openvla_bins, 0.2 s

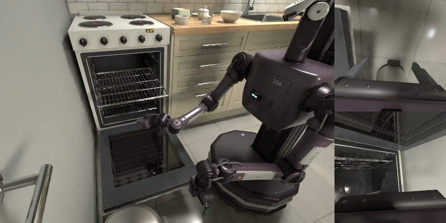R -183 64 1081, -78 7 63, -52 49 -70, 0. L 136 403 759, -6 84 54, 38 52 -77, 110. Camera 1091, 3 -81 -59

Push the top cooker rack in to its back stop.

139 126 93 129 128 130 1 128 128 128 128 128 128 255
